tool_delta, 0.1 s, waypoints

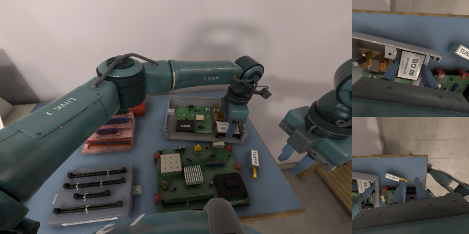R 257 325 191, 0 100 0, 32 0 -95, 24. L 177 407 376, -1 100 0, -8 0 -100, 55. Base. Camera 436, 0 69 72, 100 0 0

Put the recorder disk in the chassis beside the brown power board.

L500500505500500500491
